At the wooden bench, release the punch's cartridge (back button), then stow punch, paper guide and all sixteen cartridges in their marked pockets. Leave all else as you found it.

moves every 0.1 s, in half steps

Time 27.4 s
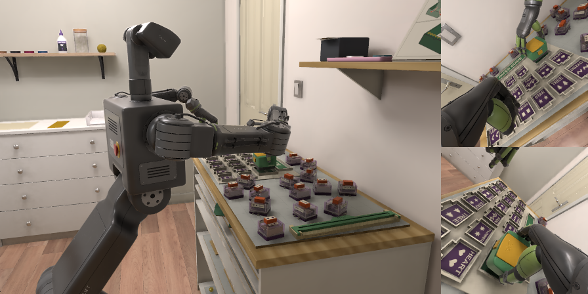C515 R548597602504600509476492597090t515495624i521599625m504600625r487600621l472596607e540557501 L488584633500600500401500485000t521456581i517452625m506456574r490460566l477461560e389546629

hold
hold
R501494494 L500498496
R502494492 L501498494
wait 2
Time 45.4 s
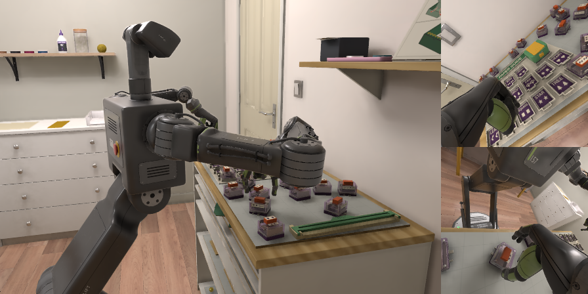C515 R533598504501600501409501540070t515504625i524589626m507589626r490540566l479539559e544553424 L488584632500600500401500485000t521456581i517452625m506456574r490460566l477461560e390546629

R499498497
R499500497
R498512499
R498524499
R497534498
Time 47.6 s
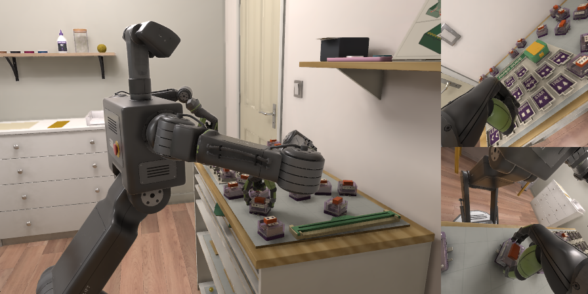C515 R532608504501600500409501542057t515510625i524582626m507582626r490540566l479539559e544557424 L488584632500600500401500485000t521456581i517452625m506456574r490460566l477461560e390546629

R498498499500504500500t502524496i499490499m499489497r500500497l500500498
Rt502536491i499482497m500482495l501500497
R499496497500504500500t502533492r500500497l501500497
R499492497502504501500t502533492i499481497m500481495r500500497
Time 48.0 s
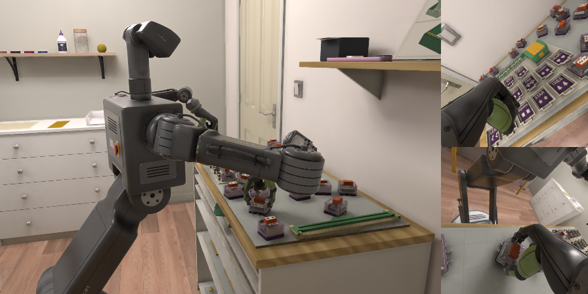C515 R532608504501600500410501545052t515514624i524581625m506581625r490540562l479539556e543557423 L489584632500600500401500485000t521456581i517452625m506456574r490460566l477461560e390546629

R498478499t502530493i499483498m499482496r500500497l500500498
R501460503500502500500t502526495i499486498m499485497r500500497l500500498
R504434514498504499500t501522496i499489499m499488498l500501498e509474512
R509418528498508499500t501518497i499491499m500490498r500501497l500501498e516468525
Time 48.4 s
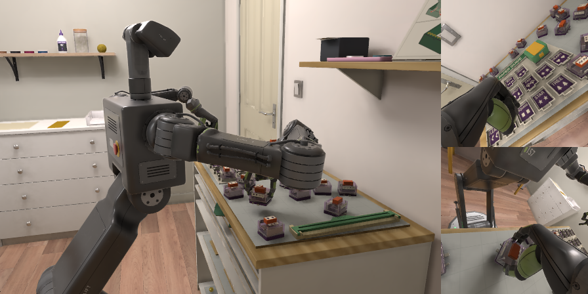C515 R533598506501600500412500547052t515513625i524581625m506581625r490540559l479540553e544554424 L489584632500600500401500485000t521456581i517452625m506456574r490460566l477461560e390546629

R515426550498514499500t501515498i499492499m500491498l500501498e523470545
R520448569496518500500t500514498i499493499r500501498e526478559
R521470588496524500500t501515498l500501499
R521488600495528497500t501519497i499491499m500490498r500501499l500501499
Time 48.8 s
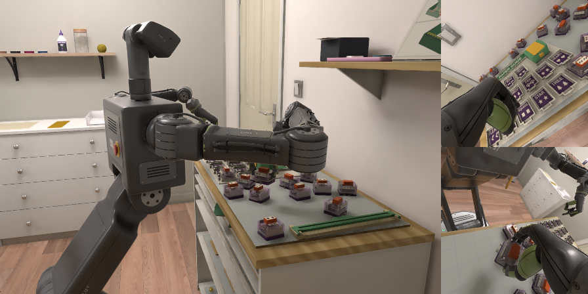C515 R538589522500600497420502560053t515513624i524581625m506581625r490541557l478541552e549549436 L488584632500600500401500485000t521456581i517452625m506456574r490460566l477461560e390546629

R517498604495530497500t501521497i499490499m500489498l500501499
R511498605497530498500t501522497m500488498r499501499
R504498606496532500500r499501499e509486588
R499498603496532500500e503484587
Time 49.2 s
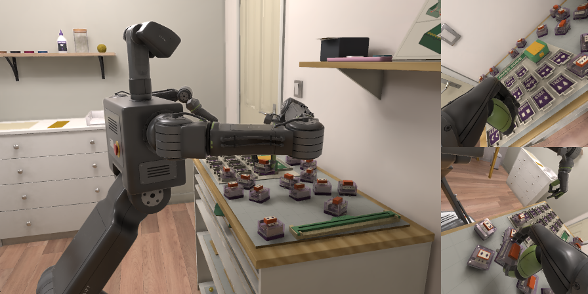C515 R540588542499600493433505574053t515513624i523581625m506580625r490542556l478542551e553547456 L488584632500600500401500485000t521456581i517452625m506456574r490460566l477461560e390546629

R491500603497532498500e497484593
R486502605496532500500e491488592
R478506603496534500500e486488593
R473508600496534500500t501520497m500489498r500501500e480486588
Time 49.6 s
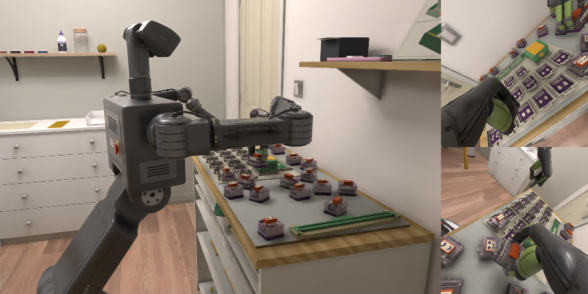C515 R536589567496599488455509589053t515513624i523581625m506580625r490542556l478542551e551544476 L488584632500600500401500485000t521456581i517452625m506456574r490460566l477461560e389546629

R468518592496532500500
R464526583497528501500
R468534564499522502500
R475542543500516500500
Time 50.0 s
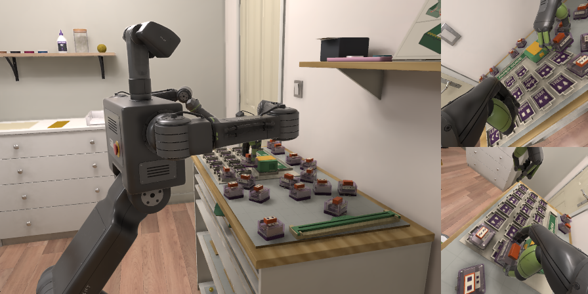C515 R530596584492599486472511595053t515513624i523581625m507581626r490543556l478542551e546544492 L488584633500600500401500485000t521456581i517452625m506456574r490460566l477461560e390546629

R486538524500510500500
R493528508
R498514499
hold
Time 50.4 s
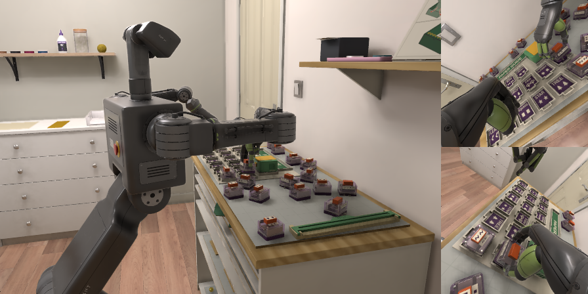C515 R529601586492599487475511596053t515513624i523581625m507581626r490543556l478542551e545548495 L488584632500600500401500485000t521456581i517452625m506456574r490460566l477461560e390546629

R499496497501500498500
hold
R499498497
R499504497
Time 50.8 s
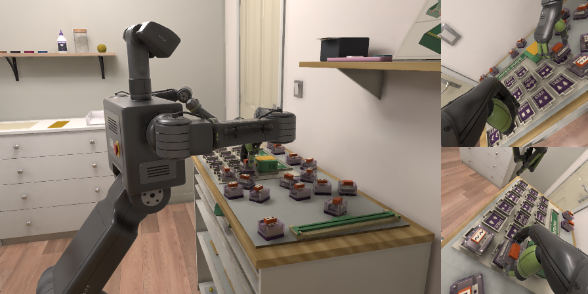C515 R528601586492599487475511596053t515513624i523581625m507581626r490543556l478542551e545548495 L488584632500600500401500485000t521456581i517452625m506456574r490460566l477461560e390546629

R500510496
R503510499e497504505
R503506502503500499500e498498503
R500504500506500497500
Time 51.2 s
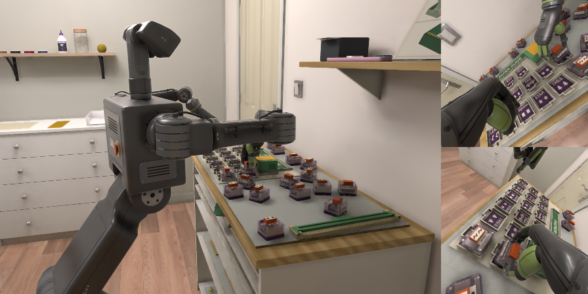C515 R529604587493599488475510596053t515513624i523581625m507581626r490543556l478542551e544548495 L488584632500600500401500485000t521456581i517452625m506456574r490460566l477461560e390546629

R495508493510500494500
R494506487518502489500
R493510484521502487500
R494506490514500492500
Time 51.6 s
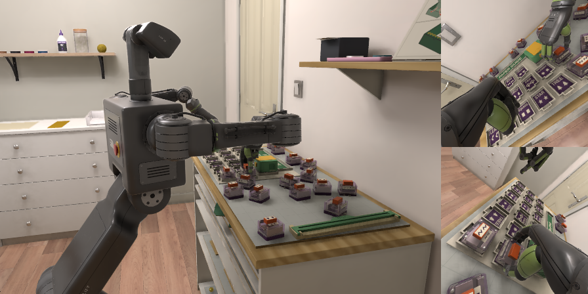C515 R528606586499600499476501597053t515513624i523581625m507580626r490543556l478542551e547548489 L488584632500600500401500485000t521456581i517452625m506456574r490460566l477461560e390546629

hold
hold
hold
hold
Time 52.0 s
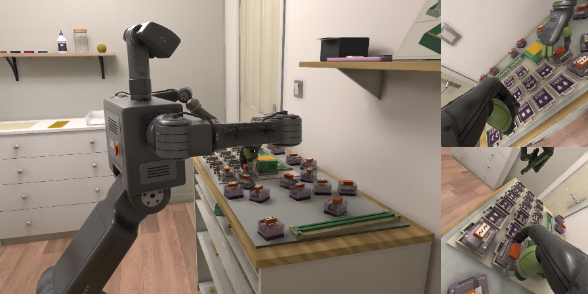C515 R528606586500600500476500597053t515513624i523581625m507580626r490543556l478542551e547549488 L488584632500600500401500485000t521456581i517452625m506456574r490460566l477461560e390546629

Lt499500508i499492502m500500504
Lt498507527i500478504m499498520
Lt495530541i501461503m499478541l501500500
Lt495553532i506455498m500445543
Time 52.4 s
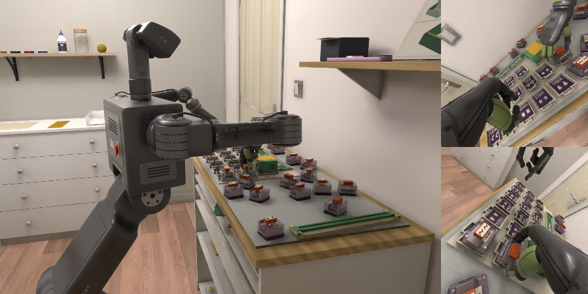C515 R528606585500600500476500597053t515513624i523581625m507580626r490543556l478542551e547549488 L488584632500600500401500485026t518473618i517420629m505445609r490460566l478461560e390546629

Lt496547514i505471497m501448527l501500500
Ri500491499m499489497 Lt499525501i503482496m501466508
Lt500509498i503492498m501484500
hold
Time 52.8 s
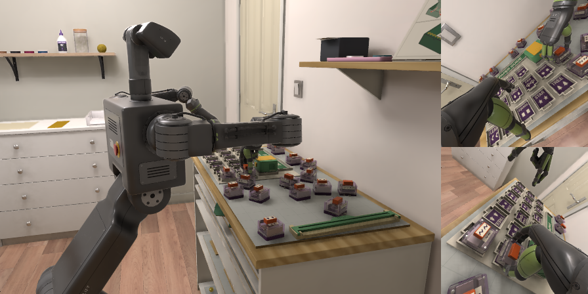C515 R528606586500600500476500597053t515513624i524581625m506580625r490543556l478542551e547549488 L488584632500600500401500485096t515510624i522395625m506399626r490460566l478461560e390546629

hold
R499498497t501515498i499493499m500492498 Lt500493501i500505501m500506500
R499500497t500505500i500498500m500497500 Lt500489501i500512501m500512500
R499498497t500499500i500501500m500501500 Lt499486501i500513501m500512500
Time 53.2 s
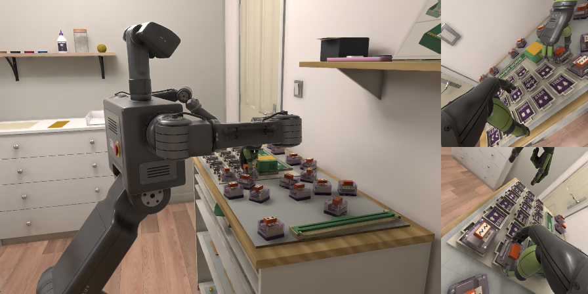C515 R528607585500600500476500597054t515512625i524581625m506581625r490543556l478542551e547549488 L488584632500600500401500485084t516502625i524404626m506404625r490460566l478461560e390546629

R499492497t500497500i500503500m500503500 L500498496t499488500i500511500m500512500
R500476496t500496500i500505500m500505500 L502498485500504500500t500497500i500501500m500502500
R500458493t500494500i500506500m500506500r500498503l500498504 L505498471500510500500t501485500i500507500m500508499r500500498l501500498
R506434481500504500500t500496500i500503500m500504500r500499503l500499503 L511496449500518500500t500497500i500503500m500504500r500499500l501500500
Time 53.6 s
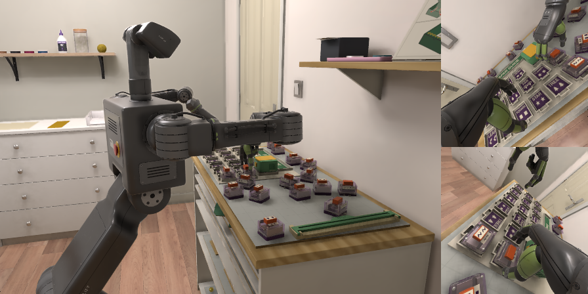C515 R528602585500600500476500597064t515507625i524586625m506586625r490542557l478541552e548547488 L489584630500600500401500488067t515493625i524410626m506411625r490460566l479461559e390546629

R514418464500510500500t500499500r500498506l501498506 L517496429500526500500m500503500r500500501
R526420439500516500500r500500504l501500503e516448436 L522498413500534500500i500501499r500500501l500500501
R533438418500520500500r500500504l500500503e516450419 L523498403500536500500i500501500
R539458405500522500500r500500502l500500502 L523498403500536500500
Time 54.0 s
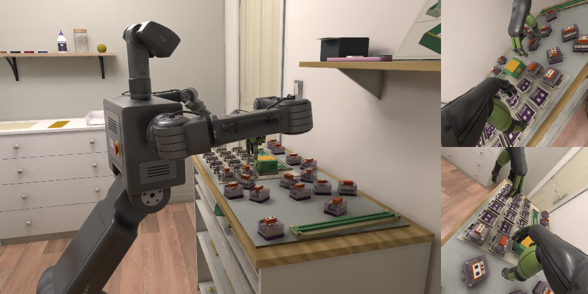C515 R534586571501600501489499599066t515506625i524587625m506588625r490541563l478540557e551537475 L494584610500600500401500515063t515492625i524414625m506414625r490460566l479461560e397546632

R540474398500524500500r500500502e505488443 L523498403500538500500e551494515
R541486397500524500500r500500502l501500501e503488398 L522498405500538500500
R542492395502526501500l501500501 L524496406500536500500
R542494395502526501500r500499501 L523498403498536499500
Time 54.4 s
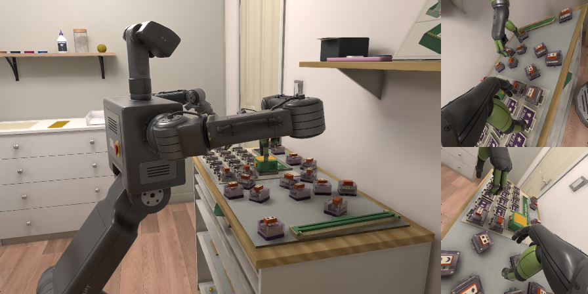C515 R542583552501600501505499600066t515506625i524587625m506588625r490541565l479540559e551534452 L499584593500600501408500538063t515492625i524414626m506414625r490460566l479461560e410545635

R541498397499526502500 L522498405498536499500
R542498398497526501500 L521498406500538500500
R543498396498526499500e469506401 L522498405500538500500
R541498397500524500500e461506406 L522500405498536499500
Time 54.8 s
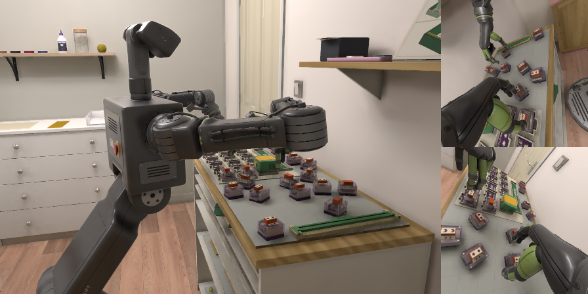C515 R552583527501600501527499596066t515506625i524587625m506588625r490540566l479539559e546536430 L504584570500600500424500565063t515492625i524414626m506414625r490460566l479461560e428546635

R541498397500524500500 L522502405498536499500e597498484
R541498397498526499500 L522506405500536500500e601500477
R542498399498526499500 L523510407501536498500e597500472
R542500398499526502500 L520522412500536500500
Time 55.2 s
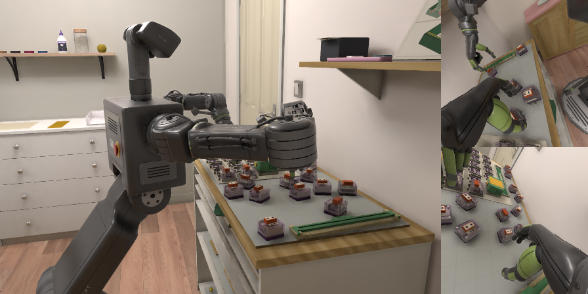C515 R560584508501600501542499591066t515506625i524587625m506588625r490540566l479539559e535539411 L509586552500600501441499581063t515492625i524414626m506414625r490460566l479461560e449546630

R541496401500524500500 L518530420498532499500
R539498400498524499500 L512544438498524499500
R537498404498524499500 L508548458498516499500
R532498417500522500500 L503540479498508499500
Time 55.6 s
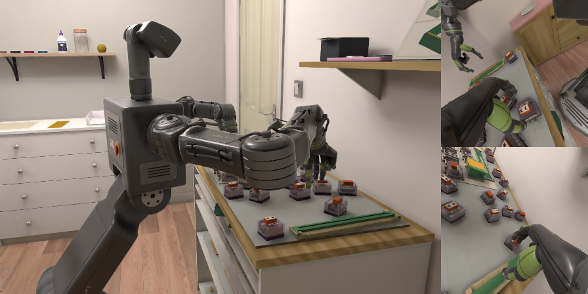C515 R570584484501600501560498580066t515506625i524587625m506588625r490540566l479539559e523543398 L513596537500600500458500591063t515492625i524414626m506414625r490460566l479461560e463551623

R527496433500518500500 L500530493
R519496455498512499500 L497514501501502498500
R511498472498508499500 L497504501
R502498488 L497498501500500500500
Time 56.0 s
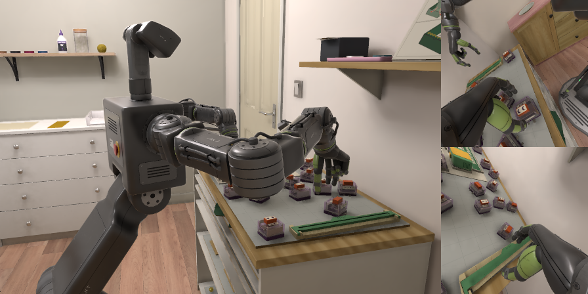C515 R574584475501600501566498575066t515506625i524587625m506588625r490540566l479539559e517545393 L513599537500600501459500591063t515492625i524414626m506414625r490460566l479461560e464553623

hold
R497498501
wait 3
R496496502
R495496504 L498498503
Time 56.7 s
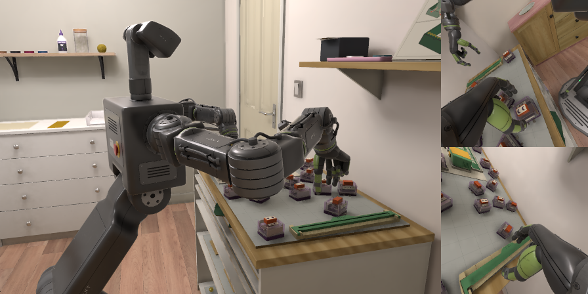C515 R574584475501600501566498575066t515506625i524587625m506588625r490540566l479539559e517546393 L513599537500600500459500591063t515492625i524414626m506414625r490460566l479461560e464553623

hold
hold
hold
L497512501
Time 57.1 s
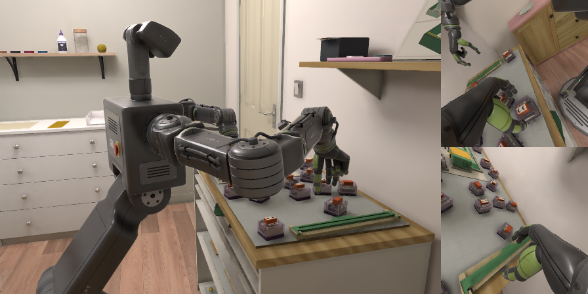C515 R574583475501600501566498575066t515506625i524587625m506588625r490540566l479539559e517545393 L513599537500600500459500591063t515492625i524414626m506414625r490460566l479461560e464553623

L496526502
L496534502
L497536501
L497532501
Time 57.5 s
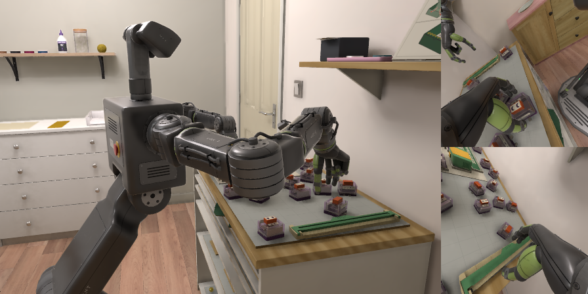C515 R574583475501600501566498575066t515506625i524587625m506588625r490540566l479539559e517545393 L513606538500600500459500591063t515492625i524414626m506414625r490460566l479461560e463557623

L497522501
hold
L497502501
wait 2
Lt500495500i500505500m500506500
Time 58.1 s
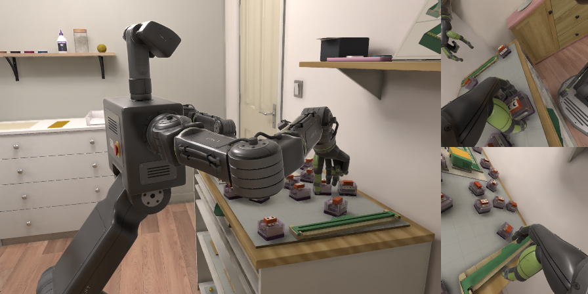C515 R574583475501600501566498575066t515506625i524587625m506588625r490540566l479539559e517545393 L513609538500600500459500591063t515492625i524414626m506414625r490460566l479461560e463559622

L497498501500498500500t500489500i500511500m500511500
L497498501500496500500t500497500i500500499m500501500
Lt501487498i500505499m500505499r500500498l500500498
L497498501500496500500t502475495i499510498m500511497r500500497
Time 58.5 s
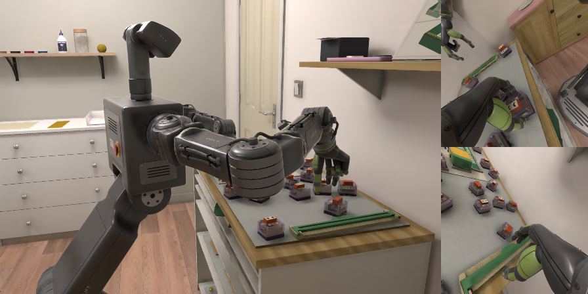C515 R574583475501600501566498575066t515506625i524587625m506588625r490540566l479539559e517545393 L513609538500600501457500591050t515485624i524420625m506420625r490460566l479461559e463559623

Lt503466491i499516498m499517496r500500497l501500497
L497496501499496497500t502469491r500500497
L499492502499496497500t502467490i498519497m499519495r500500497l501499497e499490502
L498478503500496500500t502469491i499518497m500518495r500500497
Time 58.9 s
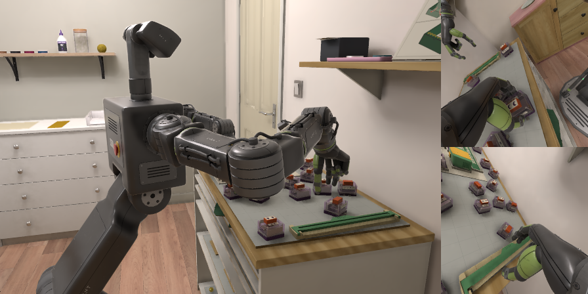C515 R574583475501600501566498575066t515506625i524587625m506588625r490540566l479539559e517545393 L513609538501600500455500589046t516482624i524421625m506421625r490460562l479461557e462559623

L499460509500496500500t502472493i499517498m500517496r500500497l500500498
L499440530500492500500t501475494i499514498m500514497r500499497l500500498
L501428554503486499500t501478495i499511498m500512497l500500498
L503434575503478499500t500482497i499509499m500510498r500499498l500499498
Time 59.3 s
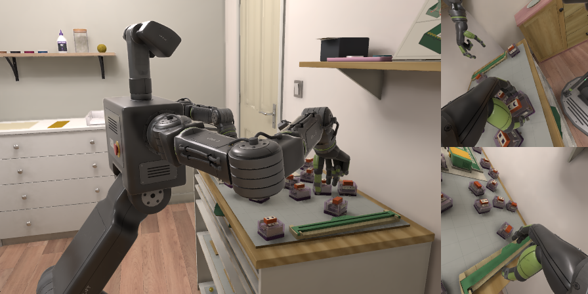C515 R574584475501600501566498575066t515506625i524587625m506588625r490540566l479539559e517545393 L513597544501600501449499586046t515483624i524422625m506421625r490459558l479460553e458552626

L503450592503472499500t500485497i499508499m500509498r500499498l500499498
L500468604504470500500t500486498i499507499m500508498
L497480606504470500500r499499499l500499499
L496488608504468500500t501482497i500509499m500510498r499499499e424486524
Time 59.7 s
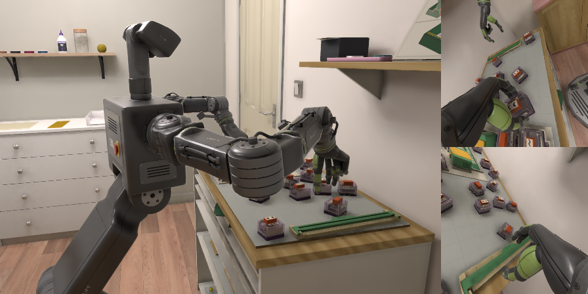C515 R574583475501600501566498575066t515506625i524587625m506588625r490540566l479539559e517545393 L514590565500600504432498573047t515484624i523422625m507422625r490458556l478459551e443548632

L493494609504466500500t502478496i500510499m499511498r500498499
L491496608504466500500m499511497
L487496608504468500500
L483498606504468500500t501479496
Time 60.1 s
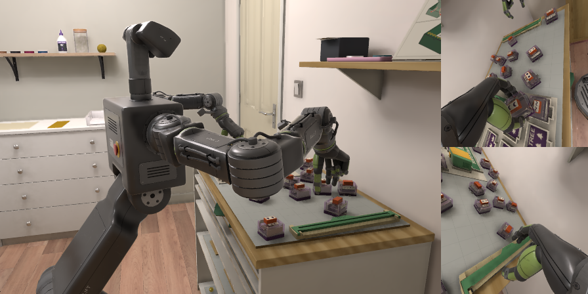C515 R573583475501600501566498575066t515506625i524587625m506588625r490540566l479539559e517545393 L512589588499600506416496554047t515484624i524422625m506422625r490457556l478458551e427547635

L481500606504468500500
L478498607505466503500
L474498605505466503500t501480497i499509499m500510498
L473496604504466500500e448494498
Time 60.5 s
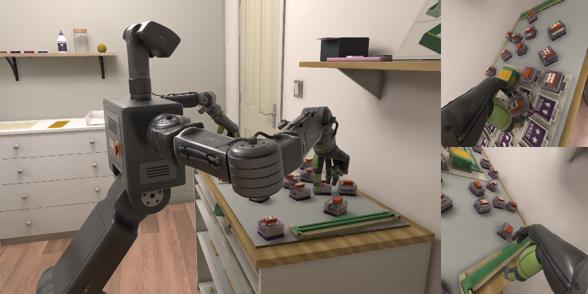C515 R574583475501600501566498575066t515506625i524587625m506588625r490540566l479539559e517545393 L508589611496600508405493531047t515484624i524422625m506422625r490457556l478458551e415547635

L469498602504468500500e455494495
L466498603503468502500e460496493
L462500603504468505500t501482497i499508499m500510498e464500491
L459502599505468503500m500509498e468500491
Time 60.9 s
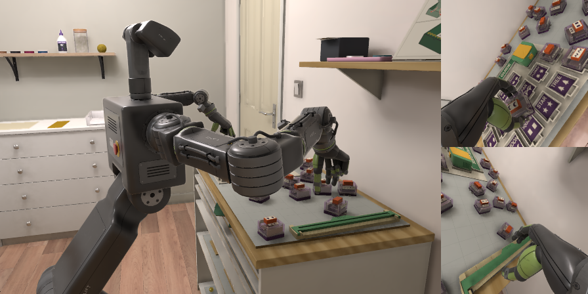C515 R573583475501600501566498575066t515506625i524587625m506588625r490540566l479539559e517545393 L501590634492599509401492508047t515484625i524422626m506422626r490457556l478458551e406546634

L459508596503468502500e469500494
L456514592503468502500t501483497
L458524586503470502500
L466534568503478502500
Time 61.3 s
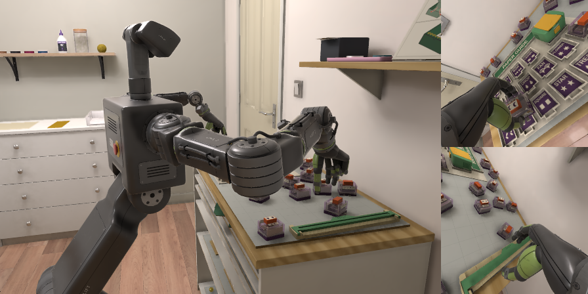C515 R573583475501600501566498575066t515506625i524587625m506588625r490540566l479539559e517545393 L493592652489599509401490487047t515484625i524422626m507422626r490457556l478458551e400547633

L472540549501484503500
L484536528502490501500
L491526511
L497514501
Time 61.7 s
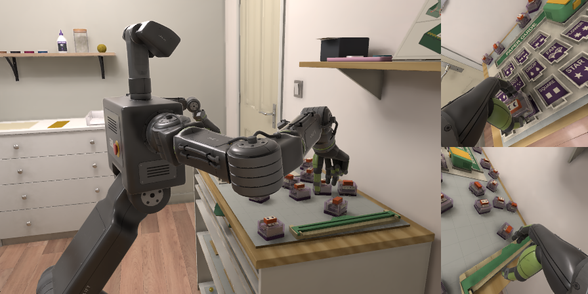C515 R573583475501600501566498575066t515506625i524587625m506588625r490540566l479539559e517545393 L488601661487599509404489476047t515484625i524422626m507422626r490457556l478458551e399548632

hold
hold
Lt502482497
hold
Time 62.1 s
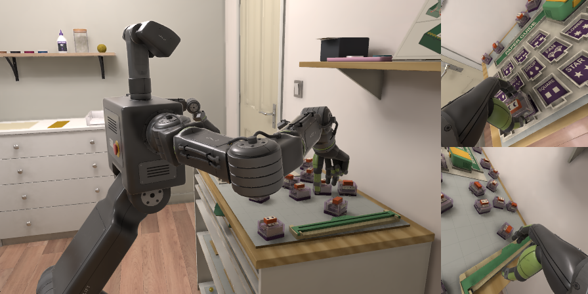C515 R573583475501600501566498575066t515506625i524587625m506588625r490540566l479539559e517545393 L488602661487599509403489476047t515484625i524422626m507422626r490457556l478458551e399548632

hold
L499496497
hold
L499496497
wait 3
L500504500
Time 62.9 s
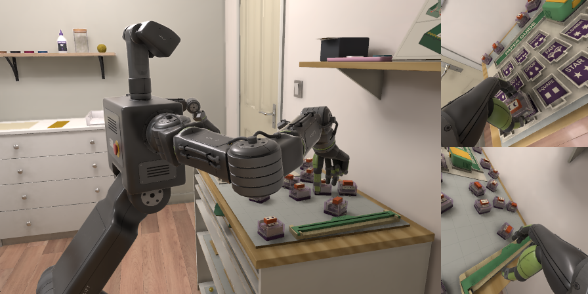C515 R573583475501600501566498575066t515506625i524587625m506588625r490540566l479539559e517545393 L488602661487599509403490476047t516484625i524422626m507422626r490457556l478458551e399548632

L500512500499500502500
L503512499
L506506497498500499500
L502504497497498494500
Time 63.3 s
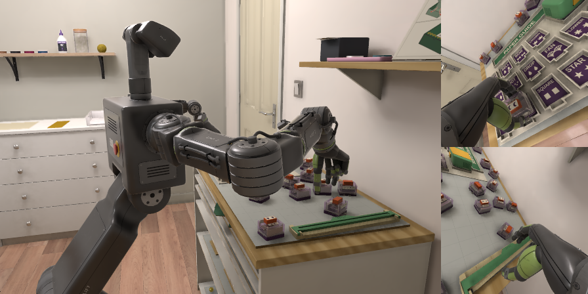C515 R573583475501600501566498575066t515506625i524587625m506588625r490540566l479539559e517545393 L489604661487599508404489476047t516484625i524422626m507422625r490457556l478458551e400549632

L494506499494498490500
L489510503489500482500
L487512506489500480500
L491506504492498486500
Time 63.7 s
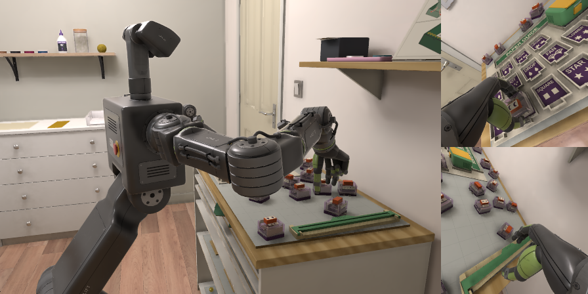C515 R573583475501600501566498575066t515506625i524587625m506588625r490540566l479539559e517545393 L488607662499600501403499476047t516484625i524422626m507422625r490457556l478458551e395549631

Lt500482497
hold
hold
L500498500t500491499i500504500m500505499
